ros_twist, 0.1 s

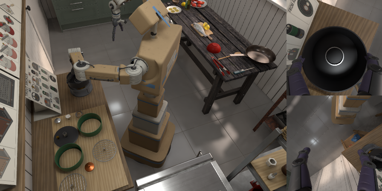R 371 -175 1237, 0 0 -100, 0 100 0, 126, tips 0 -74 146, 0 74 147. L 546 198 1035, 32 -13 -94, -39 -92 0, 126, tips 0 87 138, 0 -85 139. Base. Camera -332 1029 2148, 24 -60 -77, -92 -39 2

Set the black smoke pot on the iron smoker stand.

right_twist: {linear: {x: 0.000, y: 0.000, z: 0.000}, angular: {x: 0.00, y: 0.00, z: 0.00}}
right_gripper: {position: 0.126}
right_thumb: {thumb_x: 0.000, thumb_y: 0.000, thumb_z: 0.000}
right_index: {index_x: 0.000, index_y: 0.000, index_z: 0.000}
left_twist: {linear: {x: 0.000, y: 0.000, z: 0.000}, angular: {x: 0.00, y: 0.00, z: 0.00}}
left_gripper: {position: 0.126}
left_thumb: {thumb_x: 0.000, thumb_y: 0.000, thumb_z: 0.000}
left_index: {index_x: 0.000, index_y: 0.000, index_z: 0.000}
cmd_vel: {linear: {x: 0.000, y: 0.000}, angular: {z: 0.00}}
